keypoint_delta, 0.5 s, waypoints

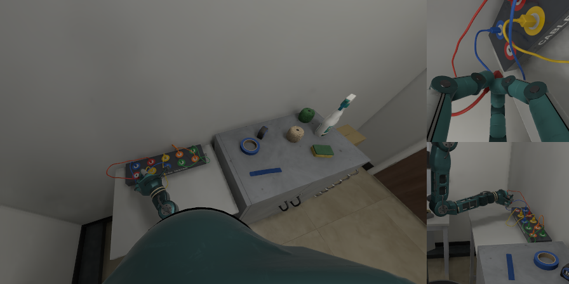R -338 671 298, -70 52 49, 15 78 -61, 4, tips 0 -14 151, -2 -1 146, -12 7 152. Base. Camera 811, 0 79 61, 100 0 0

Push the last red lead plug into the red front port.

R472480576491544424502533430t500510495i495497497m513490492
